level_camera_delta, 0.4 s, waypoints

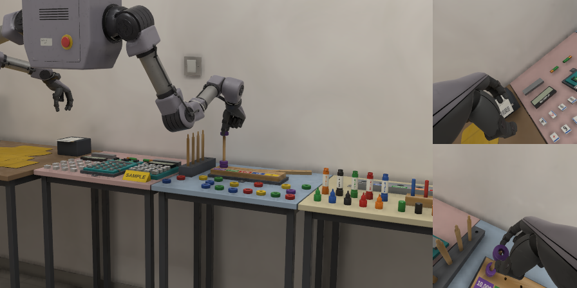R 41 346 2314, -28 96 8, 41 5 91, 17, tips 15 25 124, 22 69 126, 5 45 63, -12 43 56, -28 40 51. L -683 283 2562, 0 100 0, -47 0 -88, 48, tips 15 -15 124, 23 -78 125, 5 -78 125, -11 -40 66, -27 -38 59. Base. Camera 526, 0 17 99, 100 -1 0

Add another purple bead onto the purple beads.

R500561500500500500485t502509498i499491498m500500500r500500500l500500500 L500500500500500500499t500500500m500500500r500500500l500500500 B500500500
